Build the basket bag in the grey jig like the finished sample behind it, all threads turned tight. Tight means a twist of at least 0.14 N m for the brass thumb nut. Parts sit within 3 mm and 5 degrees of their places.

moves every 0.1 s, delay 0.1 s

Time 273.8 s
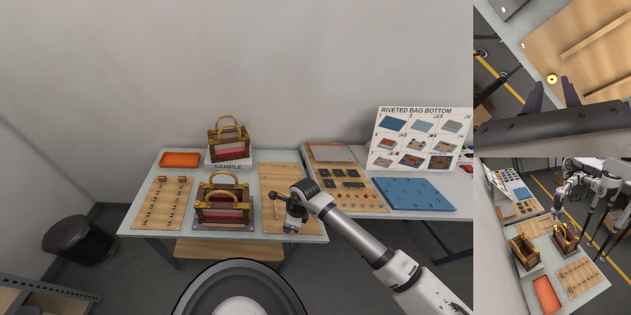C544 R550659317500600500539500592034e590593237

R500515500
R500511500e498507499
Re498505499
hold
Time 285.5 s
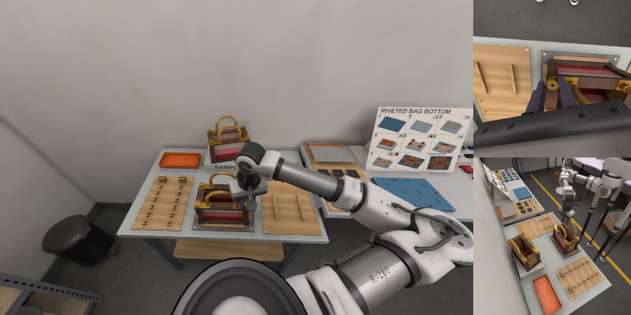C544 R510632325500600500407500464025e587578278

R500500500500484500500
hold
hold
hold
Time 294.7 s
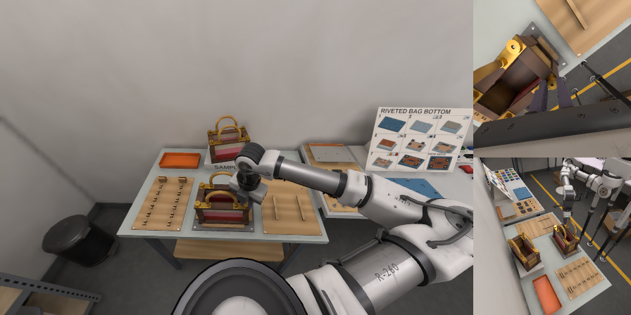C544 R510632325500600500580500440018e586568277

R501501500500560500500e498493500
R501501500500556500510
R501501500500537500507
R501501500500512500500
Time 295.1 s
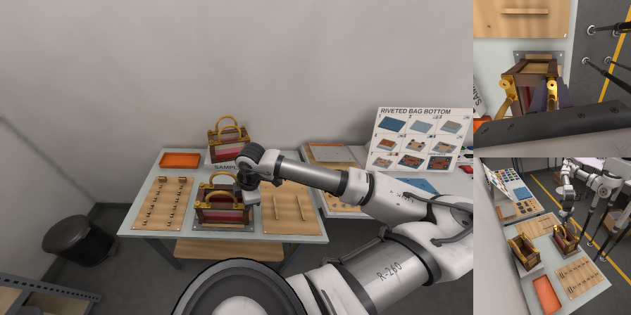C544 R510632325500600501511501401018e586565277

R501501500500481499500
R501501500500456499500e500508502
R500500500500443500500
R499500500500441500500
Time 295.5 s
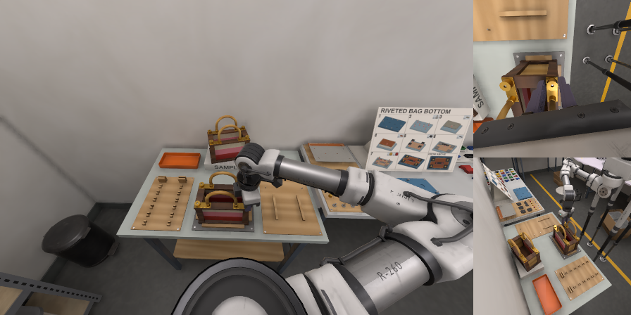C544 R510632325500600500537500407025e586567277

R500500500500441500500
R500500499500440499500
R500500500500440499500
R500500500500440500500e500508501
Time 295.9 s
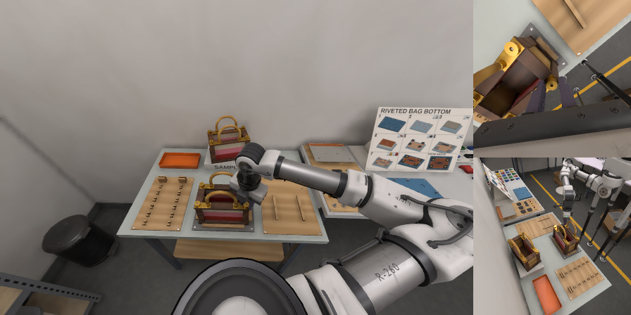C544 R510632325500600500589500455025e586568277

R500500500500441500500
R500500500500441500500
R500500500500441500500
R500500500500440500500
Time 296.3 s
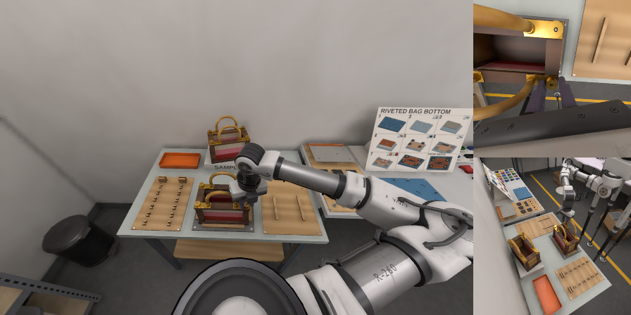C544 R510632325500600500589500546025e587571277

R500500500500440500500e500506500
R500500500500441500500
R500500500500441500500
R500500500500441500500
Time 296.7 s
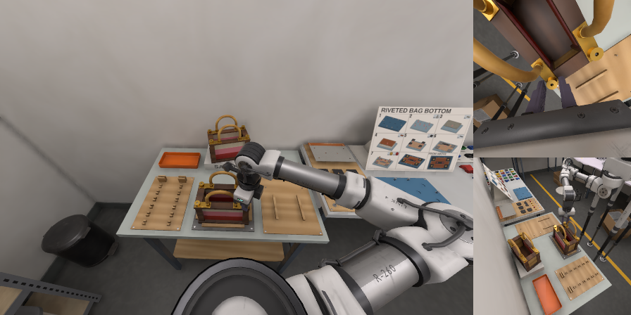C544 R510631325500600500535500594025e587572277

R500500500500440499500
R500500500500440499500
R500500500500441500500
R500500500500441500500
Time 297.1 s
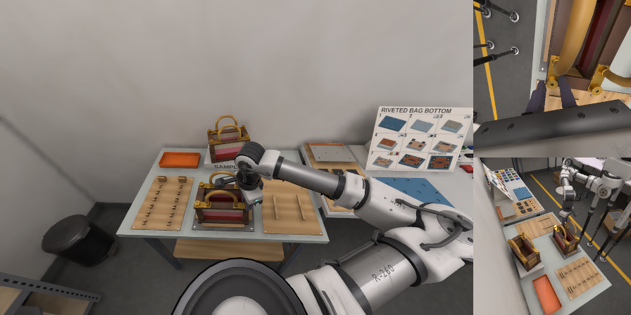C544 R510631325501600500454500589025e587573278

R500500500500441500500
R500500500500440500500
R500500500499440500500
R500500500500441499500
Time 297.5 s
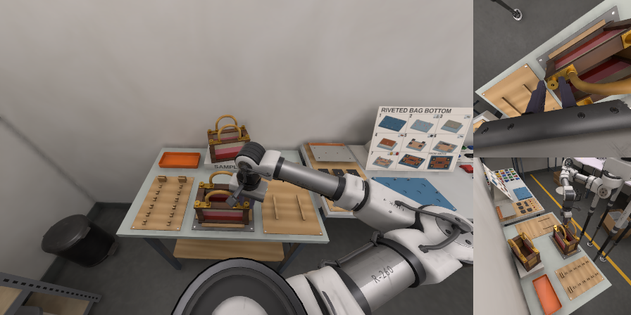C544 R510631325500600501403500526025e587575277

R500500500500441499500
R500500500500444500485
R500500500500463500500
R500500500500484500500
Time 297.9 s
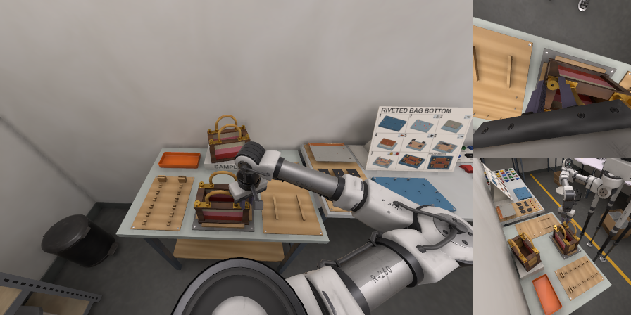C544 R510631325500600500415500447025e587576278

hold
hold
hold
hold
hold
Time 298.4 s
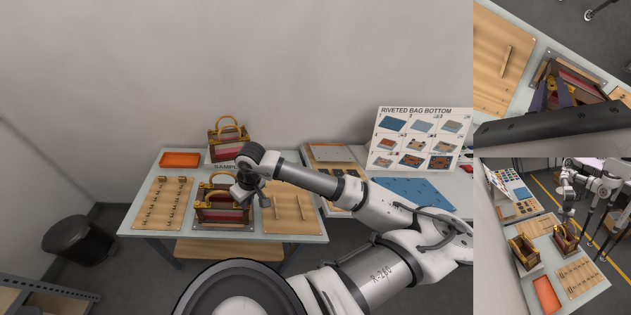C544 R510631325500600500424500436018e587576278

R500500501500523500500e500502501
R500500501500547500500
R500500501500559500500
R501500500501559500500
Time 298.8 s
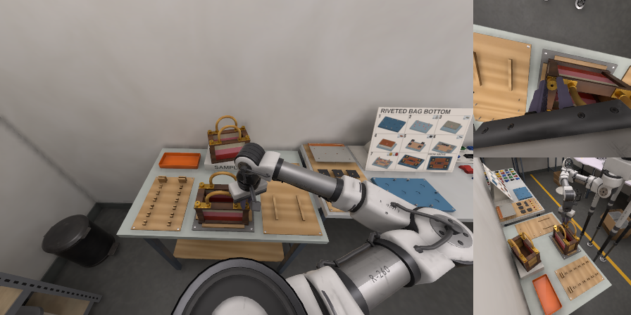C544 R510632325500600500404500471018e587577278

R501500501501559500500e500498499
R501500500500560500500
R501500500500560500500
R501500500500560500500
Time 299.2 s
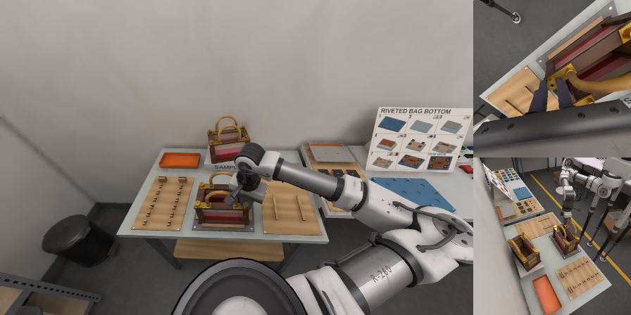C544 R510632325500600500420500560018e587575278

R501500500500560500500e501498499
R501500500500560500500
R501500500500559500500
R501500500500559500500
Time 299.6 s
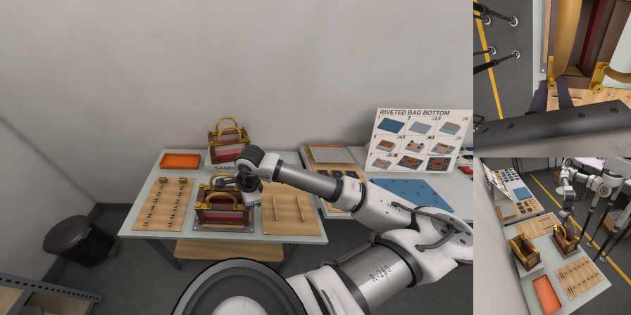C544 R510634325500600500481500598018e587576278

R501500500500560500500
R501500500500560500500
R501500500500560500500
R501500500500560500500e500497499
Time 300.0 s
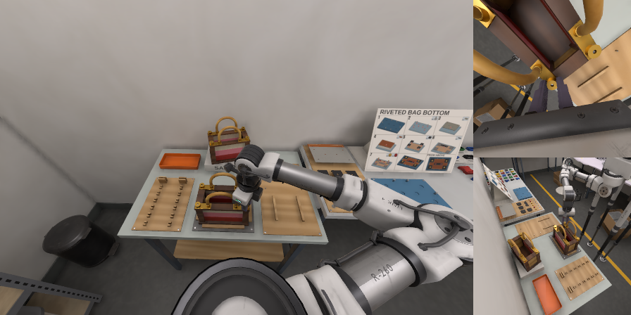C544 R510633325500600500568500573018e587573278

R501500500500560500500
R501501499500559500500
R501501499500559500500e500495499
R501501499500560500500
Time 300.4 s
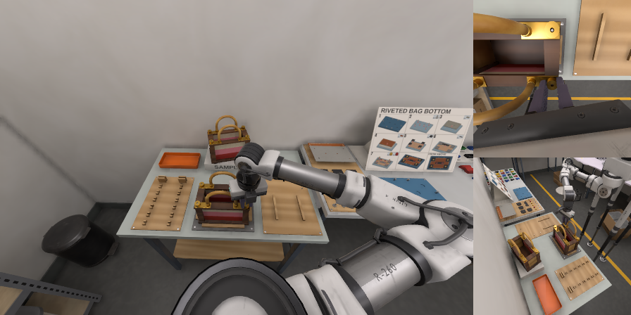C544 R510632325500600501600500509018e587571277

R501501499500560500500
R501501499500559500500e499495500
R501501499500559500500
R501501500500560500500
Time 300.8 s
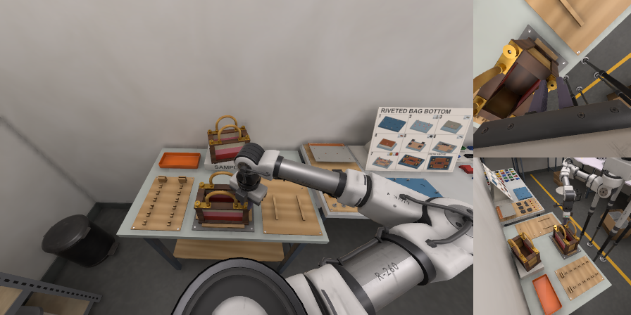C544 R510632325501600501566500425018e586568277

R501501500500560500500e500497500
R501501500500556500510
R501501500500537500507
R501501500500512500500
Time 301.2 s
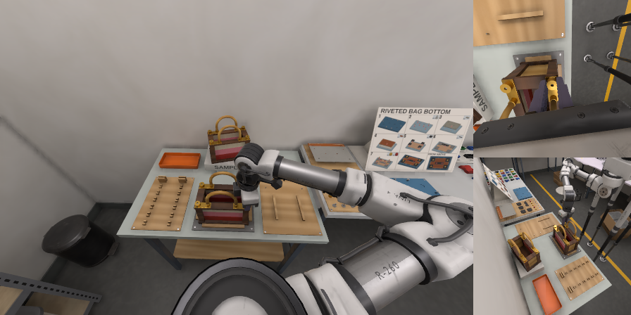C544 R510632325501600500503500400018e586567277

R500501500500481500500
R500500500500457500500
R500499500500444500500
R500500500500442500500
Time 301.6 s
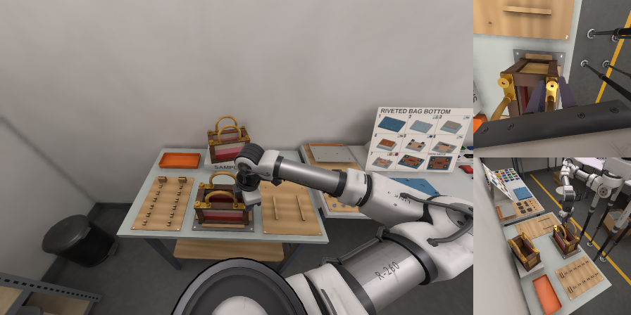C544 R510632325501600500536500407025e586567277

R500500500500442500500e501509500
R500500500500442500500
R500500500500442500500
R500500499500442499500
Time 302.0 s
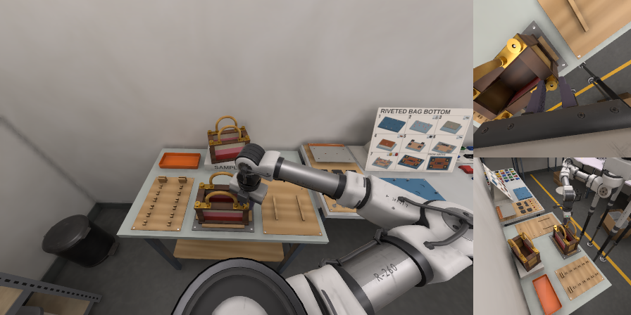C544 R510633325500600500592500462025e587570277

R500500499500442499500
R500500500500442500500
R500500500499443500500e501506500
R500500500499443500500
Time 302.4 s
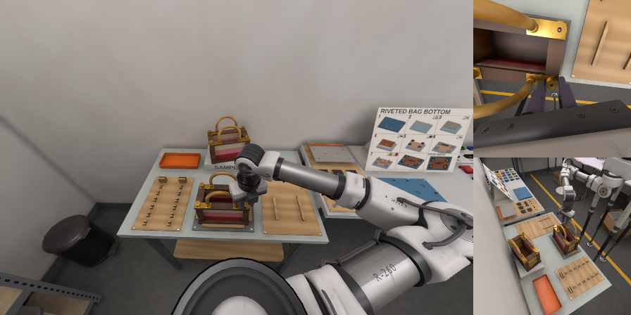C544 R510633325500600500591499541025e587571277

R499500500500442500500
R500500500500442500500
R500500500500442500500
R500500500500442500500e500506500
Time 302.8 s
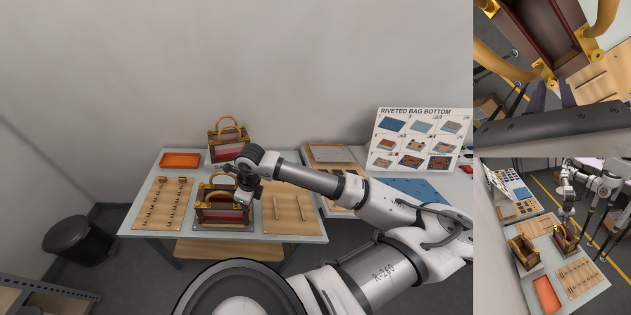C544 R510632325501600500533500594025e587573277

R500500500500442500500
R500500500500443500500
R500500500500443500500
R500500500500442500500
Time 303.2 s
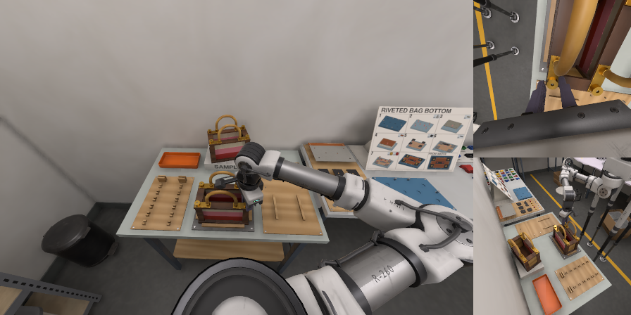C544 R510631325500600500455500589025e587574277

R500500500500442500500
R500500500500442500500
R500500500500442500500
R500500500500446499485
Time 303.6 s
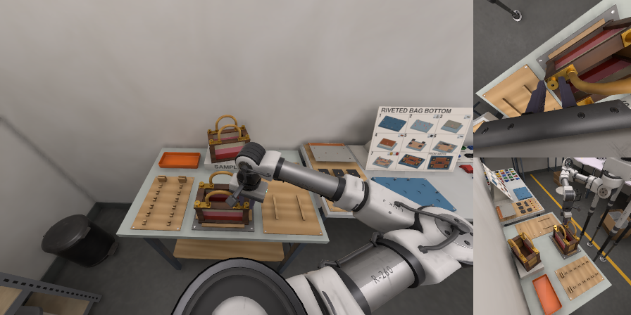C544 R510631325500600500404500528025e587575277

R500500500500465499500
R500500500500485500500
hold
hold
